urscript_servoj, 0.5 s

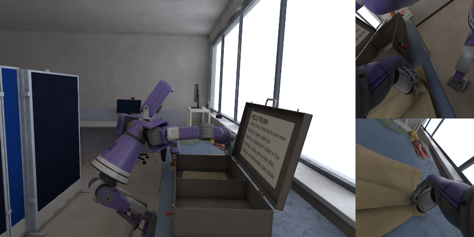R joints -37 127 57 78 120 -39 -25, 641 -289 32, 1 0 -100, 81 58 1, 0, tips 13 45 121, 22 58 124, 4 61 125, -12 60 122. L joints 114 11 -83 124 83 -67 -3, 269 -129 35, 4 6 -100, 41 91 7, 3, tips 16 -43 122, 22 -60 124, 4 -62 124, -13 -62 122. Torso joints 284. Base. Camera -634 -1438 543, 58 81 -12, 82 -58 3
servoj([-0.6471, 2.2079, 0.9934, 1.3622, 2.0911, -0.6776, -0.4390]) # right
rq_move(255) # right
set_thumb([0.013, 0.045, 0.121]) # right
set_index([0.022, 0.058, 0.124]) # right
set_middle([0.004, 0.061, 0.125]) # right
set_ring([-0.012, 0.060, 0.122]) # right
servoj([1.9823, 0.1930, -1.4572, 2.1674, 1.4550, -1.1659, -0.0502]) # left
rq_move(248) # left
set_thumb([0.016, -0.043, 0.122]) # left
set_index([0.022, -0.060, 0.124]) # left
set_middle([0.004, -0.062, 0.124]) # left
set_ring([-0.013, -0.062, 0.122]) # left
set_torso([0.284])
set_base([0.000, 0.000, 0.0000])

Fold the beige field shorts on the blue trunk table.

rq_move(146) # right
set_thumb([0.015, 0.018, 0.125]) # right
set_index([0.021, 0.075, 0.126]) # right
set_middle([0.004, 0.075, 0.126]) # right
set_ring([-0.012, 0.075, 0.121]) # right
rq_move(148) # left
set_thumb([0.015, -0.019, 0.124]) # left
set_index([0.021, -0.074, 0.125]) # left
set_middle([0.004, -0.074, 0.125]) # left
set_ring([-0.013, -0.075, 0.122]) # left
